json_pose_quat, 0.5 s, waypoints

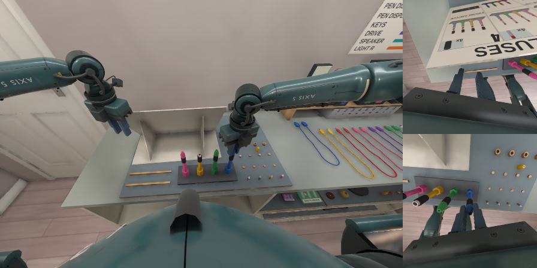R 394 -143 170, 0 0 -100, 31 -95 0, 16. L 463 239 233, 1 1 -100, -36 -93 -1, 28. Base. Head -4 46. Camera 110 -6 556, 70 -5 -71, -8 -100 0
{"right": {"position": [0.394, -0.143, 0.170], "rotation": [0.000, -0.988, -0.155, 0.000], "gripper": 0.016}, "left": {"position": [0.463, 0.239, 0.233], "rotation": [0.004, -0.983, 0.183, -0.004], "gripper": 0.028}, "base": [0.000, 0.000, 0.000], "head": [-0.077, 0.795]}

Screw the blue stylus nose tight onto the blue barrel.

{"right": {"rotation": [0.000, -0.929, 0.369, 0.000], "gripper": 0.014}, "left": {"position": [0.462, 0.239, 0.233]}, "head": [-0.075, 0.795]}
